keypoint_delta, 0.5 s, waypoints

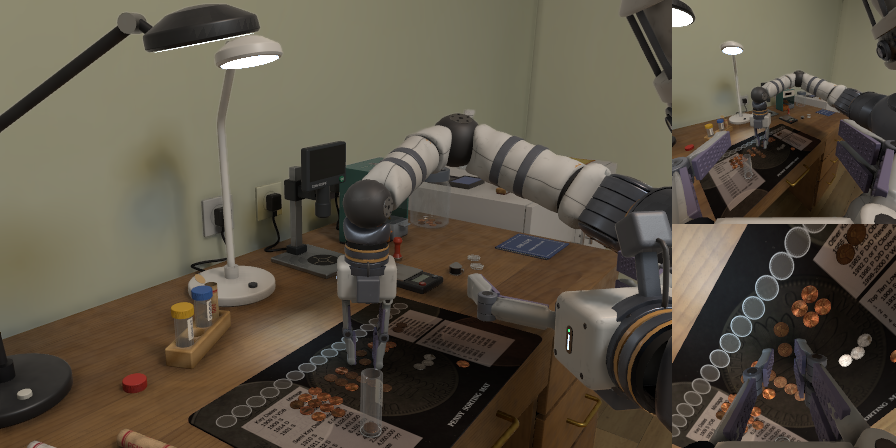R 44 449 818, 0 100 0, 100 0 1, 26. L 183 196 484, -11 7 99, 99 -2 11, 120. Camera 474, 0 29 96, 100 0 0

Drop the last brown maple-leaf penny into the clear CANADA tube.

R500505500513500500487500500 L500500500
